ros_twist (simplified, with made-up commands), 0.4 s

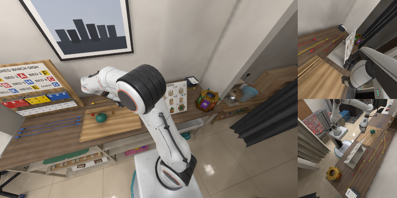R 526 189 999, -1 -5 -100, 6 -100 5, 30, tips 21 41 177, 34 92 178, 9 92 178, -14 57 94, -30 56 84. Base. Head -15 48. Camera 18 137 1596, 65 -17 -74, -26 -97 0

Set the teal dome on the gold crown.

twist: {linear: {x: 0.065, y: 0.264, z: -0.052}, angular: {x: 0.00, y: -0.01, z: 0.30}}
gripper: {position: 0.030}
thumb: {thumb_x: 0.000, thumb_y: 0.000, thumb_z: 0.000}
index: {index_x: 0.000, index_y: 0.000, index_z: 0.000}
middle: {middle_x: 0.000, middle_y: 0.000, middle_z: 0.000}
ring: {ring_x: 0.000, ring_y: 0.000, ring_z: 0.000}
little: {little_x: 0.000, little_y: 0.000, little_z: 0.000}
cmd_vel: {linear: {x: 0.000, y: 0.000}, angular: {z: 0.000}}
head: {pan: 0.00, tilt: 0.00}
